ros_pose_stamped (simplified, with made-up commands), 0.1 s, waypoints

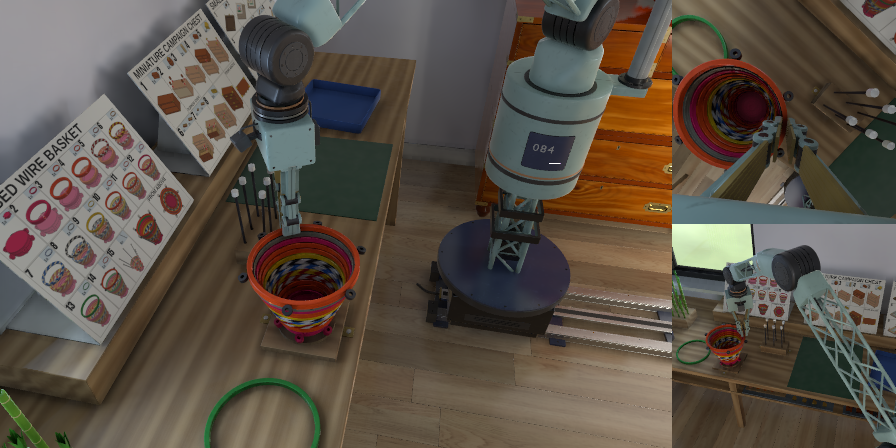R 786 -582 203, 0 0 -100, -86 -51 0, 9. Base. Camera 1506 -341 859, -74 -15 -66, -20 98 0
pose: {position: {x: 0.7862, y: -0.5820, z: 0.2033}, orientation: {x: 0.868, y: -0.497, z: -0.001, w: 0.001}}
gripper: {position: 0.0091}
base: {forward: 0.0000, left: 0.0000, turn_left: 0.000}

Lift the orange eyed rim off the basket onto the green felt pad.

pose: {position: {x: 0.7862, y: -0.5820, z: 0.2178}, orientation: {x: 0.870, y: -0.493, z: 0.002, w: 0.002}}
gripper: {position: 0.0000}
base: {forward: -0.0001, left: 0.0001, turn_left: 0.000}
